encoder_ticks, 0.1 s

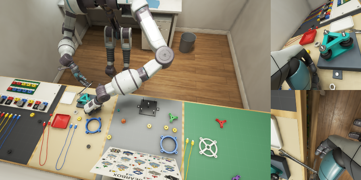R joints 1 36 -7 126 64 -58 134, 476 -137 2, 46 89 -6, -3 -5 -100, 84, tips 21 6 153, 30 110 154, 6 110 155. L joints 88 38 -90 94 67 -41 5, 724 20 0, 0 0 -100, -57 82 0, 5, tips 24 -38 133, 27 -72 135, 9 -54 82. Torso joints 486. Base. Camera 1069 439 984, -51 -13 -85, -18 98 -4
2061,2456,1972,3483,2771,1390,3575,84,21,6,153,30,110,154,6,110,155,3053,2476,1029,3119,2805,1585,2106,5,24,-38,133,27,-72,135,9,-54,82,486,0,0,2048

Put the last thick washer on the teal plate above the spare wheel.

2062,2456,1972,3483,2772,1390,3575,84,21,6,153,30,111,154,6,110,155,3054,2476,1029,3120,2806,1584,2106,0,25,-46,130,28,-66,132,9,-54,80,485,0,0,2048
